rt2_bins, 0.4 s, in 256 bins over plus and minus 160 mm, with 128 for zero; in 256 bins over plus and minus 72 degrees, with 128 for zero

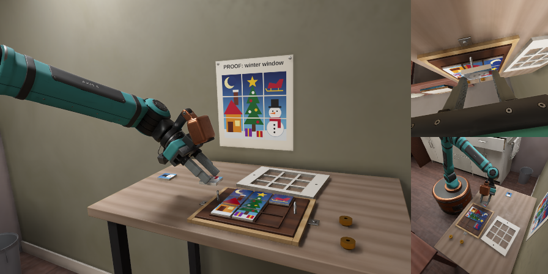R 761 -414 78, -3 -74 -67, 100 -4 0, 47. Camera 93 -699 326, 90 39 -20, 39 -92 -6

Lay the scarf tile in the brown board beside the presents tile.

0 93 58 128 128 128 125 160
